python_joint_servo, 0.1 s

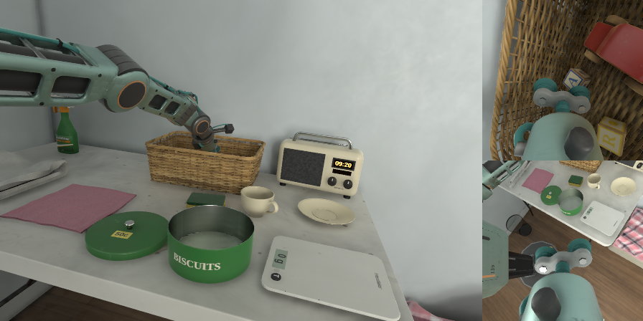R joints 144 41 68 104 34 -54 101, 462 -85 450, -2 69 -72, 100 2 -1, 40. L joints 93 32 -32 28 -20 -16 132, 711 730 75, 56 42 -72, -43 -59 -68, 40. Torso joints 579. Camera 292 -125 349, 51 81 -29, 86 -51 8
right.servo_j([2.514, 0.712, 1.179, 1.816, 0.591, -0.942, 1.771])
right.gripper.move(0.040)
left.servo_j([1.617, 0.557, -0.556, 0.497, -0.344, -0.277, 2.309])
left.gripper.move(0.040)
torso.move(0.579)

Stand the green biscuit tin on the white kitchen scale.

right.servo_j([2.514, 0.713, 1.179, 1.818, 0.591, -0.941, 1.772])
left.servo_j([1.737, 0.511, -0.684, 0.614, -0.406, -0.251, 2.349])
